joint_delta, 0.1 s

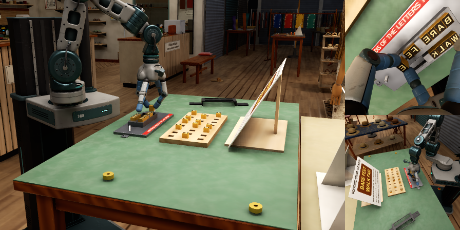R joints 30 -90 6 123 0 50 -145, 355 186 70, 0 0 -100, -90 -43 0, 15, tips 0 -17 157, 116 0 145, 0 17 158, -116 0 145. Torso joints 578. Base. Camera 1358 -717 400, -68 69 -27, 71 70 0

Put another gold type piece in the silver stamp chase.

R501498513512500476501486t500502499i500500500m500496499r499500499 B500500500
